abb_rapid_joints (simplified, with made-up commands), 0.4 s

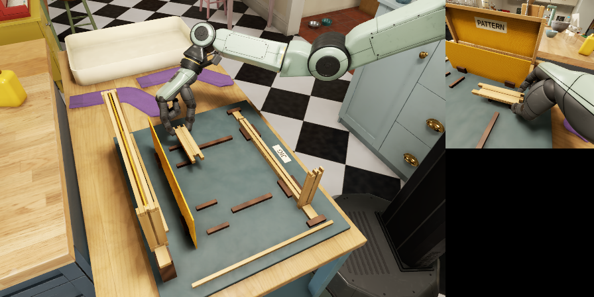R joints 20 49 47 46 -81 -34, 789 -63 70, -13 46 -88, 93 38 5, 14, tips 19 34 148, 22 81 150, 8 54 76, -13 48 69. Torso joints 605. Base. Camera 695 577 658, -3 -68 -73, -100 4 1
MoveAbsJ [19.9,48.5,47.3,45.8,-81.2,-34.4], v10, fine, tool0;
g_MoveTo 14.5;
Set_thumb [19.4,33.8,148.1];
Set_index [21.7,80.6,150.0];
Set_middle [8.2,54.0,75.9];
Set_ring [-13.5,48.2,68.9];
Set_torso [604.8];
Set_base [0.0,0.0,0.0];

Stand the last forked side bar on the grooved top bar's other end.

MoveAbsJ [20.0,46.7,52.2,44.4,-82.6,-33.3], v50, fine, tool0;
g_MoveTo 0.4;
Set_thumb [25.3,70.9,133.1];
Set_index [27.1,42.5,134.6];
Set_middle [8.2,54.5,76.0];
Set_ring [-13.5,45.5,70.2];
Set_base [-0.2,0.0,0.0];
